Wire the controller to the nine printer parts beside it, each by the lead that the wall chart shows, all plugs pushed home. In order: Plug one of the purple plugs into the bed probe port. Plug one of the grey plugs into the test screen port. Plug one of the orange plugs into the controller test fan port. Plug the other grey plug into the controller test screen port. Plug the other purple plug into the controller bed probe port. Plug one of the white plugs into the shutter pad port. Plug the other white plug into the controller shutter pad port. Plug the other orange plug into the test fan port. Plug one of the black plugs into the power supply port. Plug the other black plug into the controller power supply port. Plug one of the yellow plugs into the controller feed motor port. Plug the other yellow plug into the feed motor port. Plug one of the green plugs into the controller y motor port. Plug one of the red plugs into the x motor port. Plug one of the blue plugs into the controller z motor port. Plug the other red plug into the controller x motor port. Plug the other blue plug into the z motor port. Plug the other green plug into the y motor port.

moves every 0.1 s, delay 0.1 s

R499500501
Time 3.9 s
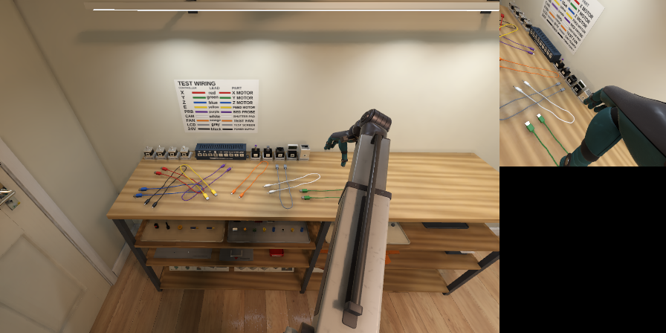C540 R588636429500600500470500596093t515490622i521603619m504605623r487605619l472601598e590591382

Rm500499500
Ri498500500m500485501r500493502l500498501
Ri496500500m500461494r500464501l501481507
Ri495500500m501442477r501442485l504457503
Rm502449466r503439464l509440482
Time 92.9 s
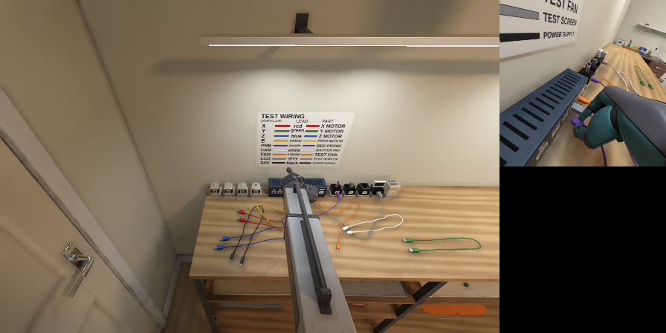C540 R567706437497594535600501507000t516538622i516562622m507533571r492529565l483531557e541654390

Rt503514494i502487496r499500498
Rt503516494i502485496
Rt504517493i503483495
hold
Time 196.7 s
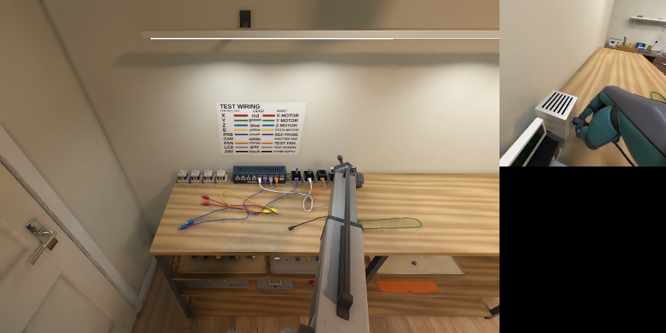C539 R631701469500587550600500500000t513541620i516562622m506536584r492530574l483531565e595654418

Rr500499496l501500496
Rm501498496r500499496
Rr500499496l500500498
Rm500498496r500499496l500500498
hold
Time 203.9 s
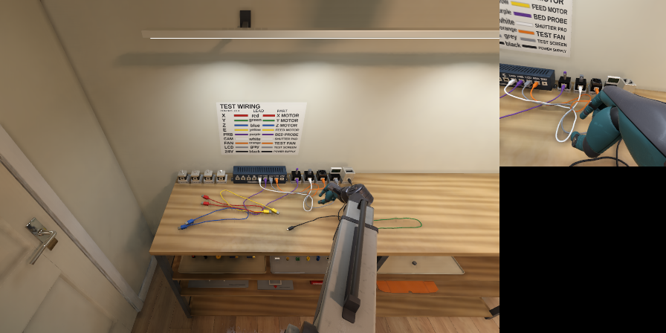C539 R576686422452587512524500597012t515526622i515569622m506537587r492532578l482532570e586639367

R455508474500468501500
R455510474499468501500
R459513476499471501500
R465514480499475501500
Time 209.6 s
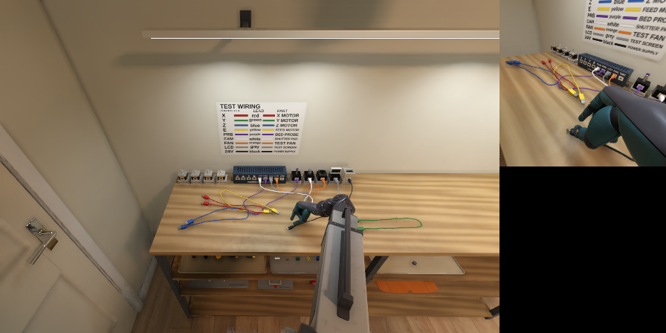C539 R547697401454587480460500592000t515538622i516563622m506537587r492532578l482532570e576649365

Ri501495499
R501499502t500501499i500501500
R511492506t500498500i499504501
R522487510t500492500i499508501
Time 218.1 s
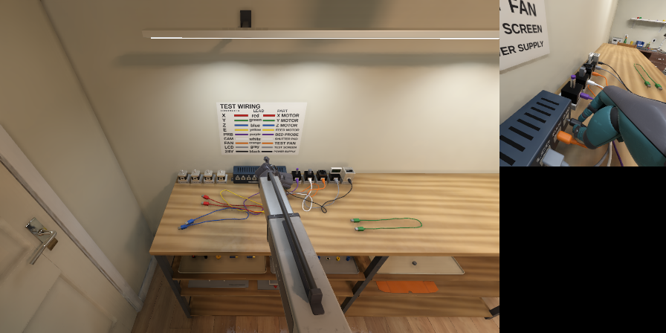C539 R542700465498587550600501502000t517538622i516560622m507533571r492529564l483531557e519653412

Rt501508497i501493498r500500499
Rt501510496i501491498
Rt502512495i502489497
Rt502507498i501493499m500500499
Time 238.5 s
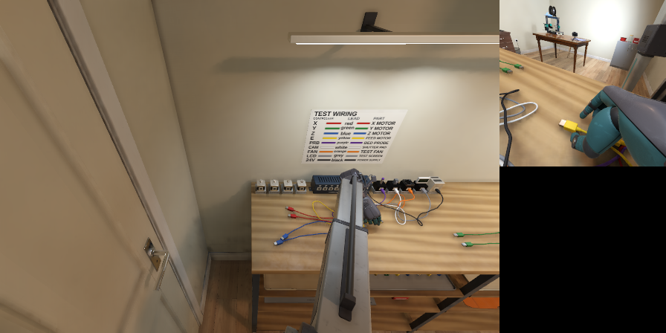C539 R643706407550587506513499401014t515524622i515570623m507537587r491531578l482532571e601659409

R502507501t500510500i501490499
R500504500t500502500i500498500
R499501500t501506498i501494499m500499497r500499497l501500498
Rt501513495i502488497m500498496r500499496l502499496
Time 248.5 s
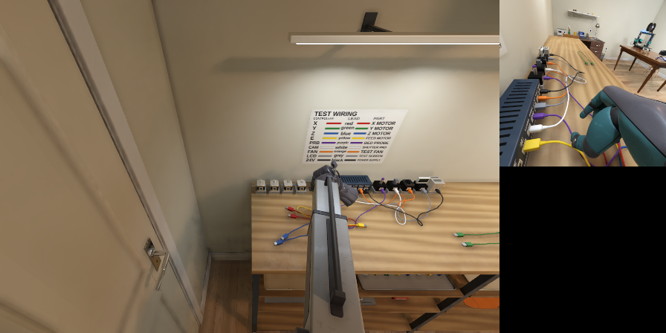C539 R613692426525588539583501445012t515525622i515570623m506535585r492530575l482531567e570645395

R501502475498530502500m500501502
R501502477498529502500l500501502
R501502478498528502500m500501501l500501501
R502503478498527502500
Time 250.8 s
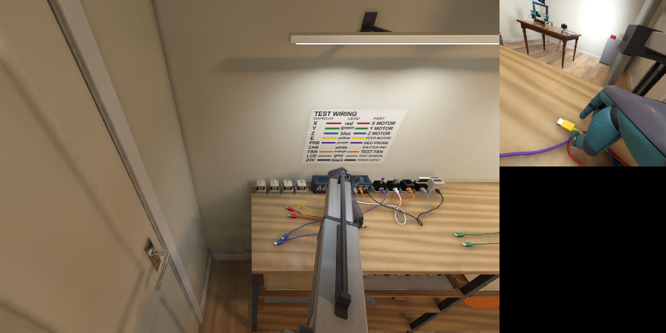C539 R622705402541591502506500400010t515528622i515569623m506536587r492531578l481533570e589656406

R505509500t500501500i500499500m500500499r499500500l501500500
R503508500t499503501i500497500m500500501l500500501
R501506501t499501501i500496499
R500504501t500503501i501492499m500500501
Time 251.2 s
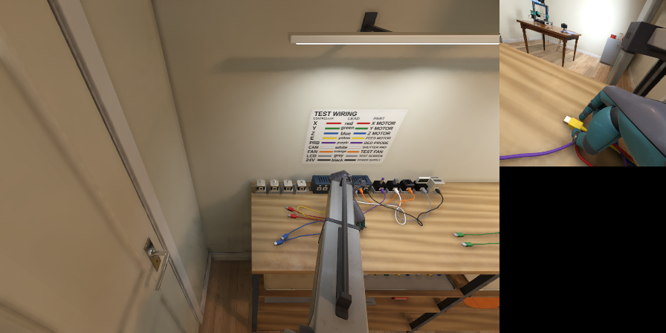C539 R624709402541591502505500400005t516531621i516566623m506536586r491531578l482532570e590658406

Rt500504500i500498500
R500501500t500502500i500503501
Rt500510497i500497499m500500499r500500499l501500499
Rt501517494i502489497m500498496r501499496l502499496
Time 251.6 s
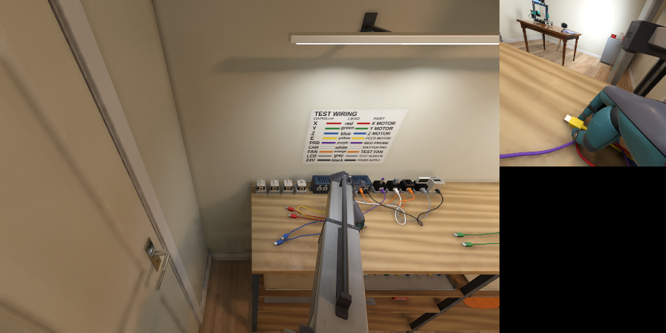C539 R624709402541591503505500400002t516532622i516563622m506536587r491531578l481532570e590659406

Rt501520492i502483495
Rt501518493m500498496r500499496l502500496
Rt500512496i501489498m500498496r500499496l502500496
R500501501t500507498i501494499m500498496r500499496
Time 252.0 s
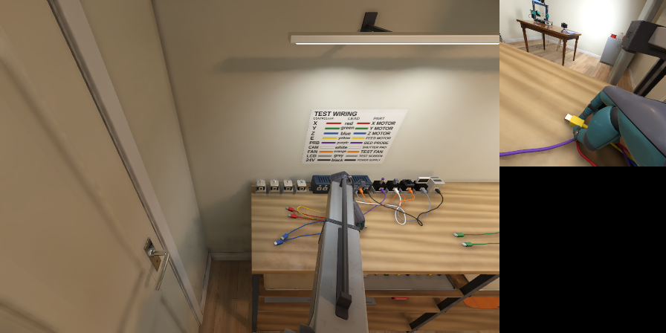C539 R624710402541591502505500400000t516537621i516562622m506534583r492530575l483531566e590659406

Rt500509497i501492498m501499496r500499496l501499496
R500500500t501511496i502489497m501499496r500499496l500499496
R500499500t501512496i502487497m500499496r500499496l500499496
R500498501t501511496i502489497m500499496r500499496
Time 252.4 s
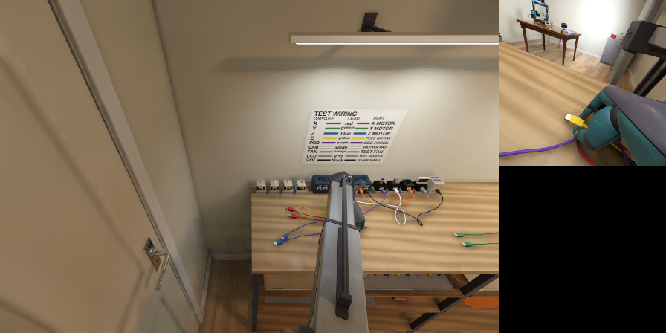C539 R624710402541591502505500400000t516537621i516563622m507533578r492529571l483531561e590659406

R499495501t500507498i501493499m500499496r500499496l501501498
R499493501m500500497r500500496
R499489500m500500497
R500486500m500501498
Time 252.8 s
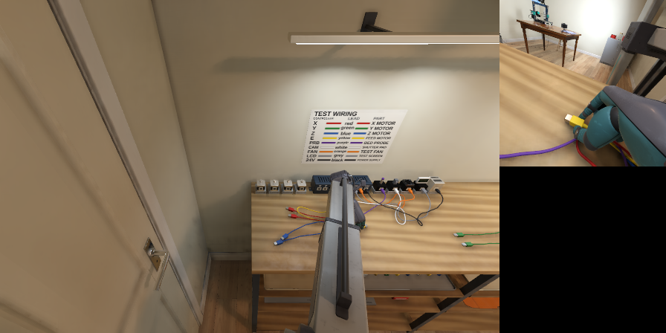C539 R624708402541591502505500400000t515537622i516564622m507531574r492528567l484531558e590657406

R500484500
R500484501
R499487501
R499491500t502510497i501493499r500501498l500500501
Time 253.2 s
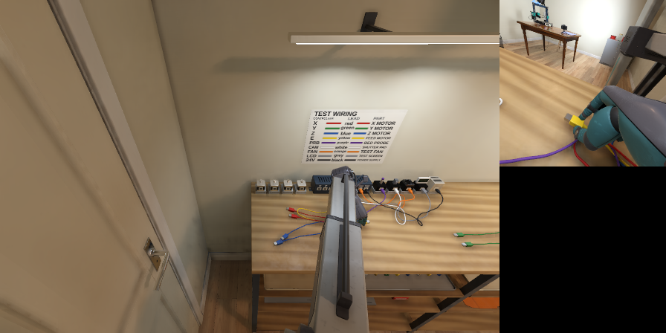C539 R624701402541591502505500400000t515537622i516561622m507532572r492528566l484531557e590652406

R500495500
hold
Rl500500502
R499500501t501508498i500495499m500500501
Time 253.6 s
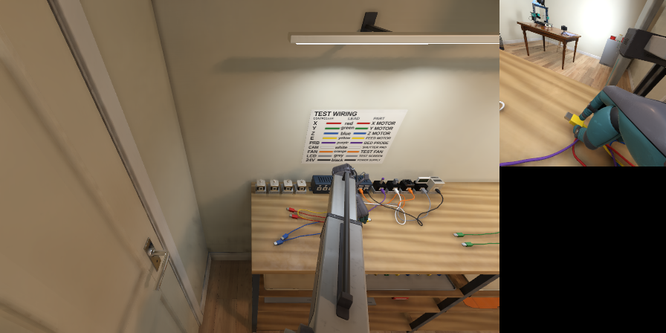C539 R624699402541591502505500400000t516538622i516561622m507532572r492529565l483531557e590650405

Rt501507498m500500502r499500500l501500503
Rm500501503r499500501l501500503
R490496505500492500500t501510497i501494499m500500501r499500500
R477491512500482500500t501510496r500500498l501500501
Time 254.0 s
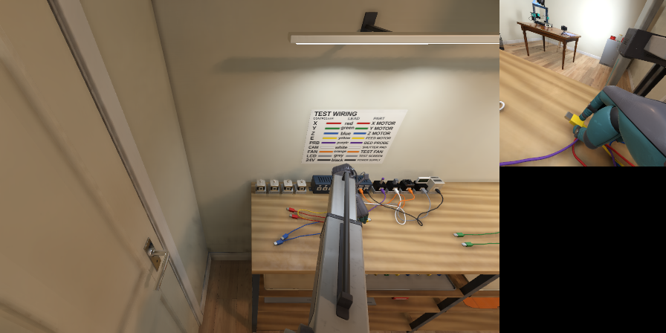C539 R624699402541591503507500400000t516538622i516561622m507533574r492529567l483531559e588649405

R468487517500475499500m500500498r500500497l501500500
R464487519500471499500i501493498l501500499
R463489519500470500500t501511496i501491498m500500498r500500497
R465491518500471500500t502512495i502488497m500500498l500500499
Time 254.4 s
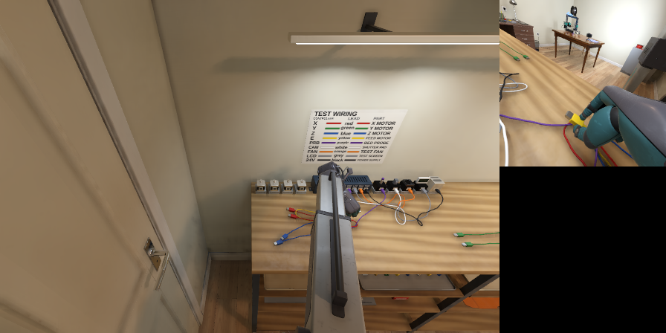C539 R612694408538591516538500408000t516539622i516562622m507533573r492529566l483531559e573646402

R465493519501471499500t502514494i502486496r500500497
R463495521501470500500t502515493i502483495
R463499520501470500500t502517493i502482495m500500499
R465502519501470500500t502518492i503482495
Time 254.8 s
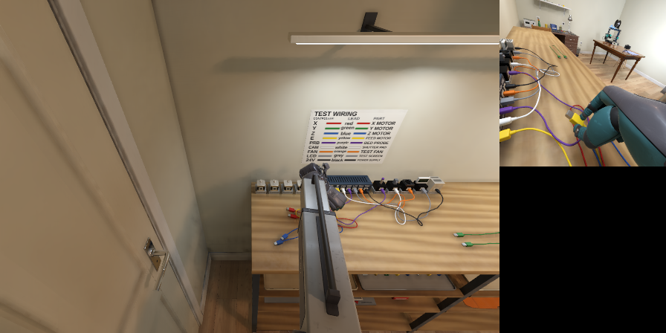C539 R596691417528591531574500433000t516539622i516562622m507533571r492529564l483531557e556643394

R467504519501471500500
R468505519501472500500i503484495
R467508520501472500500
R467510521501472501500t503518492i502485496l501500500
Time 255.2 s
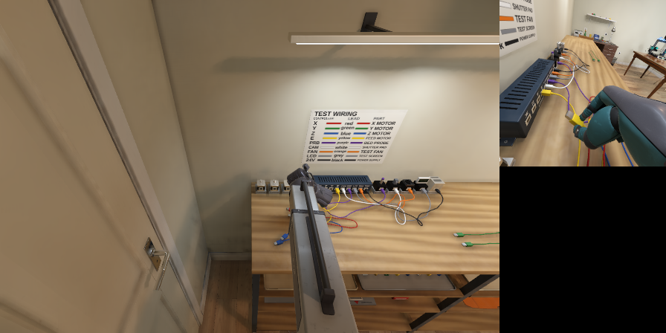C539 R581692426513591540595499470000t515538622i516560622m507533570r492529564l483531557e545644387

R471512519501475501500
R478513517501480501500t505518492i502483495
R486513515501487501500
R493514515501493501500
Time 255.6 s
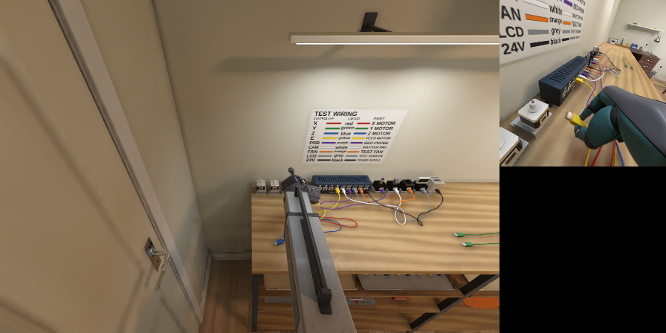C539 R568697433498590542600500506000t514539622i517561622m507533570r492529564l483531557e541648383

R497513513t505517492i502484495
R499510510500499500500t504512495i500490497
R500506507t504510496i500491498
Rt503507497i500492498
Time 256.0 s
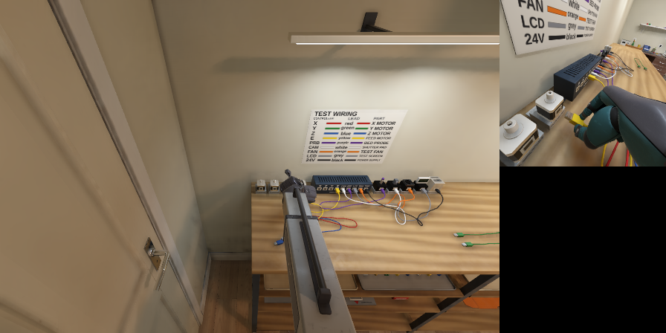C539 R566702439494590543599500513000t516540621i516562622m507533570r492529564l483531557e541652387

Rl501500501
Rm500500501r499500500
R500501501
hold
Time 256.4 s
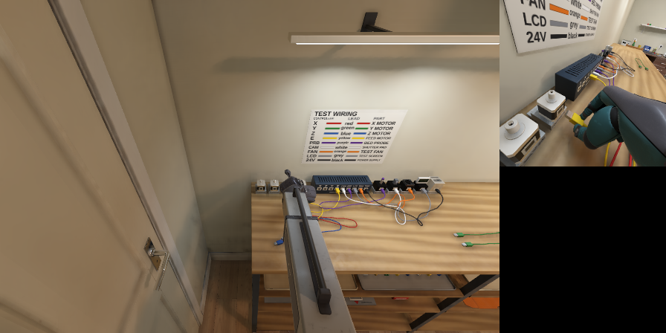C539 R566703439494590543599500513000t516539621i516562622m507533571r492529564l483531557e541653387

hold
hold
hold
hold
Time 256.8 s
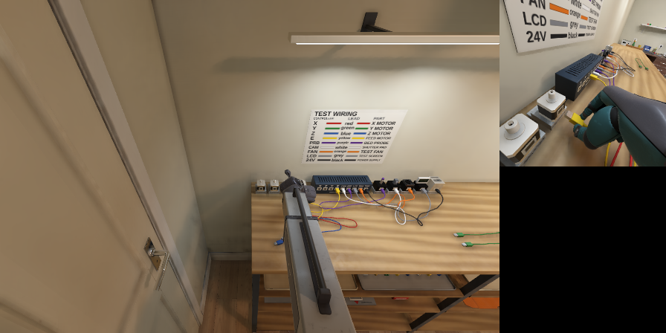C539 R566703440494590543599500513000t516539621i516562622m507533571r492529564l483531557e541653388

hold
hold
hold
hold
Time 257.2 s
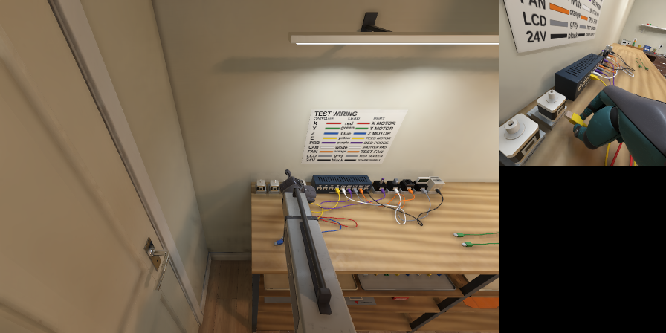C539 R566703440494590543599500513000t517539621i516562622m507533571r492529564l483531557e541653388

hold
hold
hold
hold
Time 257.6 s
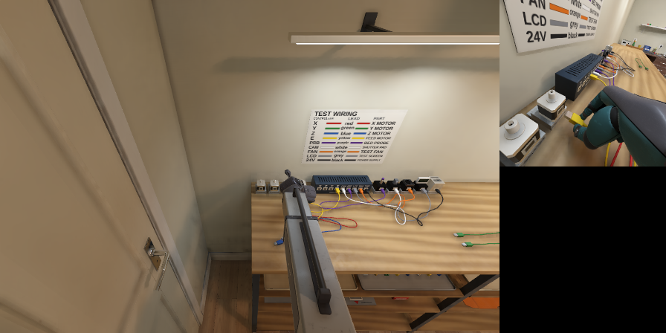C539 R566703440494590543599500513000t517539621i516562622m507533571r492529564l483531557e541653388

hold
R504504496500493500500
R509509492501486500500
R509510491501487500500t501509497i501491498l501500501
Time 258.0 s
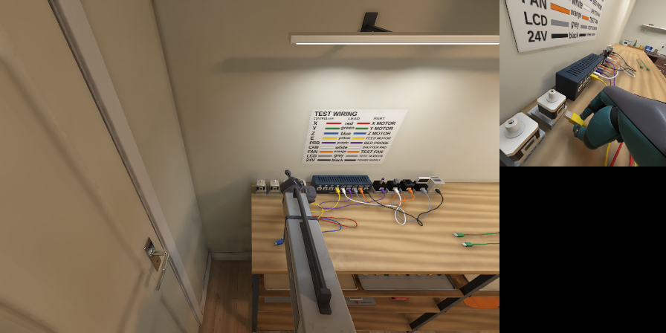C539 R566704439493590542599500517000t517539621i516562622m507533571r492529564l483531557e542653386

R505509494501491500500t501511496i502489497
R503509497t501512495i502487497m500500499r500500499
R501510499500498500500t500507497i501492498
R500507501t500502499i500498499l500501500
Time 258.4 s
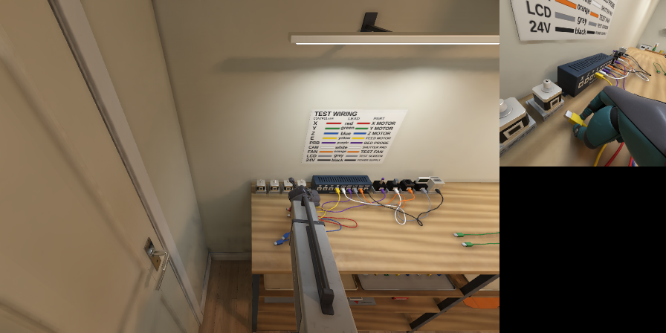C539 R569708436487590542595500531000t517539621i516562622m507533571r492529564l483530557e548658380

Rt500499500i500501500m500500501r499500500l500500499
Rr499500500l500499500
R500499500t501499500i500501500l501500500
R500498501i500501500
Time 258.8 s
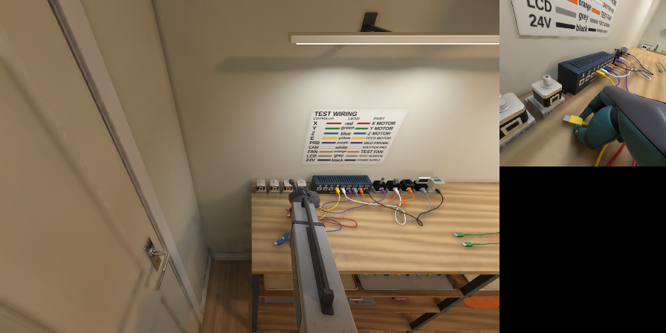C539 R569709436486590542595500532000t516538622i516564622m507533571r492529564l482530556e548658380

R500496500t501497500i500503500
R501491498t500490500i500508501m500501503r500500503l500500502
R502485494t499487500i500510501m500499507r500501506l500500508
R504481488503500501500t498491500i499506500m500501506l500500506
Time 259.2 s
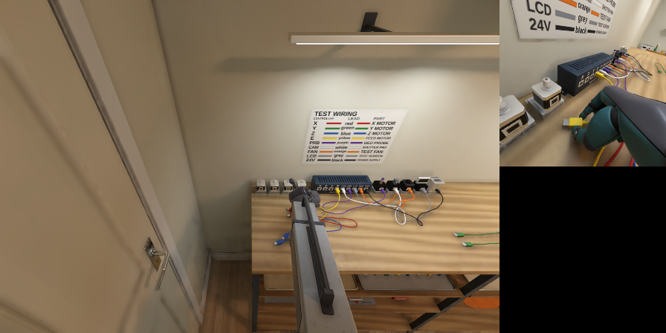C539 R569707436486590542595500532002t517534622i516568623m507533572r492529565l482531557e548656379

R506480483506500502500i499501500m499500508l500501509
R505485486505500502500r500501503
R502492492i500498500m499501505r500501503
R501498497i500497500m500501503r500501503l500502504
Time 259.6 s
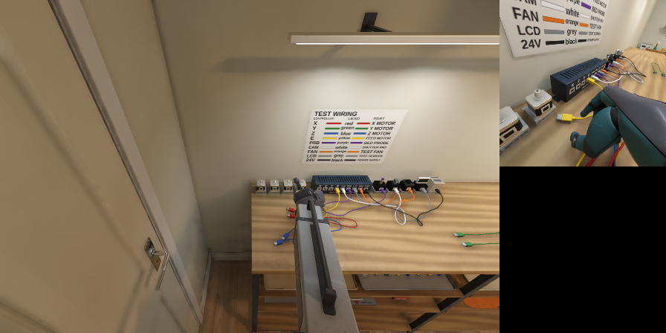C539 R571699429484587547595500532013t515525622i515573623m506533582r492530573l482531566e551650370

Rm500501503r500501503l501501502
Rm500501503l500501502
Rm500501502r500500502l500501502
Rm500502501
Rm500502501
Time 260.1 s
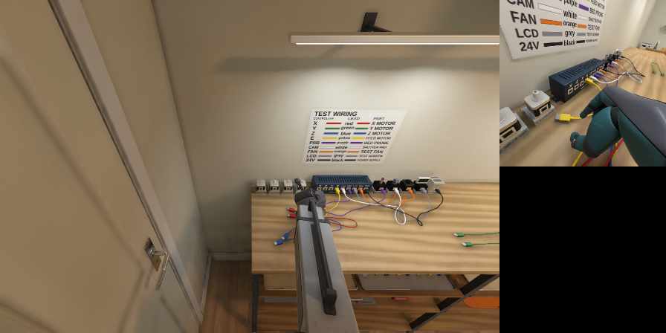C539 R571699429484587547595500532013t515525622i515571623m506535586r492531577l481533570e551650370

R501501503500499500500l501500501
R509505513500490500500
R517510523500481500500
R516512524501482500500
R511512519501487500500
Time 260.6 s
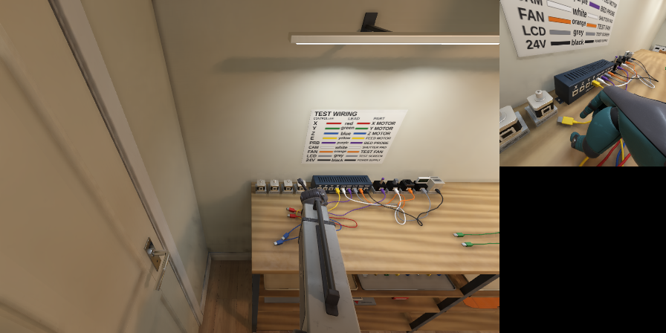C540 R570701436478587544590500544014t515525622i515571623m506537587r492531578l482532571e553652375

R504513513500493500500
R500513508500497500500t500501500i501495499
R498512505t500505500i501492499
R498511504t500508500
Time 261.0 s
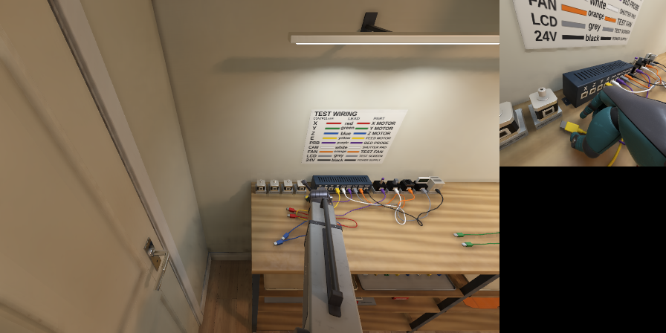C539 R577707440472587542583500556013t515525622i515569623m506537587r492531578l482532571e564657378

R499508503t500510500i501493499
R499505501t500502500i500501500
R500501500t500504498i500499500m500499499r500500499l501500499
Rt500509496i501491498m500498496r500499496l501499496
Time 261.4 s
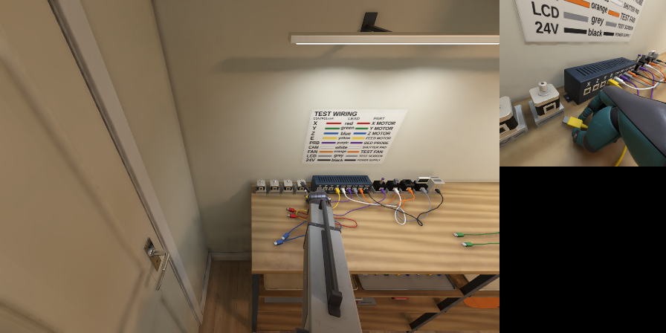C539 R576710441472586542583500556002t516533622i516562622m506537587r492531578l482532571e564660379

R500501501t501515494i502485496l502499496
Rt501507497i501492498m500498496r500499496l502499496
Rt500503499i500497499m500498496r500499496l502499496
Rm500498496r500499496l501499496
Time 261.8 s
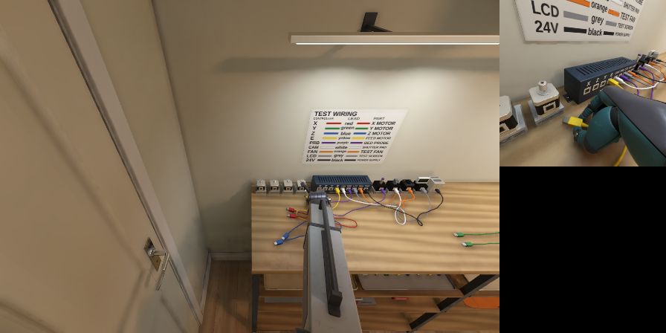C539 R576710441472586542583500556000t516535620i516562622m506534582r492530574l483531566e564660379

Rt500503500m500499496r500499496l501499496
Rm500499496r500499496
Rm500499496r500499496l500500498
Rm501499496r500499496
